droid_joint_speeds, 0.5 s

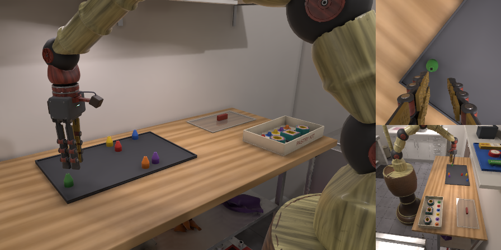R joints 1 30 25 69 0 56 -20, 720 -11 85, -1 0 -100, 32 -95 0, 30. Torso joints 249. Base. Camera 125 512 446, 41 -85 -33, -89 -45 2

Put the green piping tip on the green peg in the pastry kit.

[-0.05, 0.08, -0.02, -0.07, 0.00, 0.01, 0.01, 0.77, 0.000, 0.000, 0.000, 0.000]
